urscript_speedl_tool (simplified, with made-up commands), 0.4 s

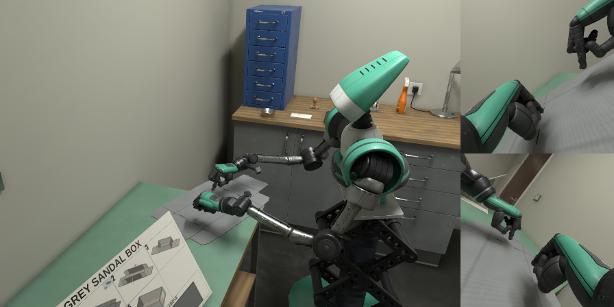R -55 853 1453, -53 77 -36, -64 -64 -43, 0, tips 21 44 81, 17 48 125, 6 43 74, -10 40 66, -22 39 60. L -106 874 1318, -53 79 31, 68 61 -40, 0, tips 21 -44 80, 18 -45 123, 6 -43 75, -10 -41 67, -22 -39 60. Base. Camera 926, 1 43 90, 100 -2 0

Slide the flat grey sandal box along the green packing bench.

right: speedl(in_tool([0.039, -0.030, 0.130, 0.02, 0.08, -0.08]), a=5)
right: rq_move(255)
right: set_thumb([0.000, 0.000, 0.000])
right: set_index([0.000, 0.000, 0.000])
right: set_middle([0.000, 0.000, 0.000])
right: set_ring([0.000, 0.000, 0.000])
right: set_little([0.000, 0.000, 0.000])
left: speedl(in_tool([-0.197, -0.114, 0.081, -0.02, -0.16, -0.20]), a=5)
left: rq_move(255)
left: set_thumb([0.000, 0.000, 0.000])
left: set_index([0.001, 0.003, -0.001])
left: set_middle([0.000, 0.000, 0.000])
left: set_ring([0.000, 0.000, 0.000])
left: set_little([0.000, 0.000, 0.000])
set_base([0.000, 0.000, 0.000])
